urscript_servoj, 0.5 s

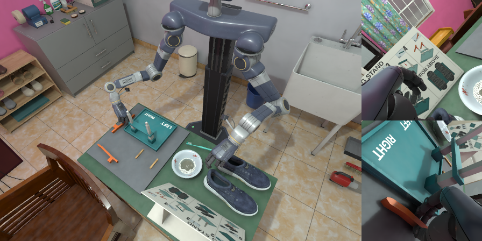R joints 56 34 -36 66 59 -88 -106, 495 -350 29, 25 -5 -97, 20 98 0, 5, tips 15 36 124, 24 57 125, 6 57 125, -10 40 64, -21 39 58. L joints 78 49 -73 104 58 -60 -8, 521 290 202, 24 -9 -97, -91 33 -26, 48, tips 15 -15 124, 24 -78 125, 6 -78 125, -10 -40 66, -21 -39 60. Torso joints 681. Base. Camera 908 411 1039, -48 -36 -80, -55 84 -5
servoj([0.9767, 0.5884, -0.6324, 1.1523, 1.0221, -1.5443, -1.8414]) # right
rq_move(241) # right
set_thumb([0.015, 0.036, 0.124]) # right
set_index([0.024, 0.057, 0.125]) # right
set_middle([0.006, 0.057, 0.125]) # right
set_ring([-0.010, 0.040, 0.064]) # right
set_little([-0.021, 0.039, 0.058]) # right
servoj([1.3645, 0.8595, -1.2826, 1.8213, 1.0200, -1.0504, -0.1466]) # left
rq_move(127) # left
set_thumb([0.015, -0.015, 0.124]) # left
set_index([0.024, -0.078, 0.125]) # left
set_middle([0.006, -0.078, 0.125]) # left
set_ring([-0.010, -0.040, 0.066]) # left
set_little([-0.021, -0.039, 0.060]) # left
set_torso([0.681])
set_base([0.000, 0.000, 0.0000])

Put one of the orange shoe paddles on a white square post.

servoj([0.9834, 0.6036, -0.6112, 1.1781, 1.0548, -1.5904, -1.8196]) # right
rq_move(255) # right
set_thumb([0.016, 0.051, 0.120]) # right
set_index([0.022, 0.049, 0.123]) # right
set_middle([0.005, 0.049, 0.122]) # right
set_ring([-0.010, 0.040, 0.059]) # right
set_little([-0.021, 0.040, 0.054]) # right
servoj([1.3660, 0.8595, -1.2826, 1.8229, 1.0206, -1.0511, -0.1467]) # left
set_thumb([0.015, -0.016, 0.124]) # left
set_index([0.024, -0.079, 0.125]) # left
set_little([-0.021, -0.039, 0.059]) # left
set_base([0.000, 0.000, -0.0003])
